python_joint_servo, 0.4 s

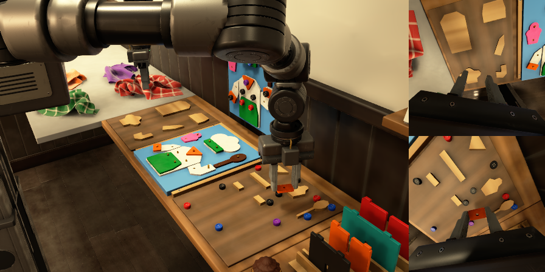R joints 93 35 -124 89 -58 3 -112, 545 -321 70, 1 0 -100, 97 -24 0, 37. L joints 105 37 -125 137 -64 -10 -12, 365 262 149, 0 0 -100, -28 -96 0, 41. Torso joints 893. Base. Camera 153 -964 607, 27 83 -48, 94 -34 -6
right.servo_j([1.621, 0.612, -2.161, 1.555, -1.005, 0.047, -1.951])
right.gripper.move(0.037)
left.servo_j([1.825, 0.649, -2.179, 2.393, -1.112, -0.176, -0.218])
left.gripper.move(0.041)
torso.move(0.893)
base.move(0.000, 0.000, 0.000)

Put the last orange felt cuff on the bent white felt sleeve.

right.servo_j([1.572, 0.523, -2.039, 1.761, -1.108, -0.086, -1.195])
right.gripper.move(0.027)
left.servo_j([1.826, 0.650, -2.179, 2.395, -1.112, -0.176, -0.216])
